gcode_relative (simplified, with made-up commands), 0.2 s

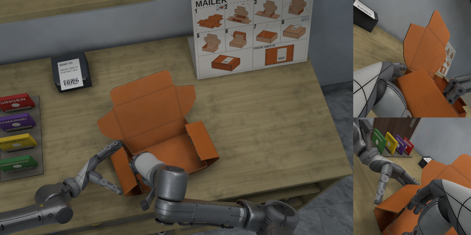R 508 -35 105, -2 4 -100, 89 45 0, 44, tips 14 21 134, 25 81 136, 7 81 135, -12 82 131. L 560 34 58, -21 -94 -26, -97 19 12, 104, tips 8 19 130, 28 -147 114, 4 -142 128, -14 -137 122. Base. Camera 162 -68 1298, 40 -8 -91, -20 -98 0

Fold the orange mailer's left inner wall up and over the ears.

T1 G91 G1 X2.0 Y-9.6 Z2.8 A0.0 B0.0 C2.3 S44.0
T2 G91 G1 X-3.0 Y20.5 Z2.3 A0.0 B0.0 C0.0 S99.8
T2 M100 (thumb) 1.5 -10.6 1.7
T2 M100 (index) -2.0 18.9 11.5
T2 M100 (middle) 1.2 21.5 3.6
T2 M100 (ring) 1.4 17.8 5.0
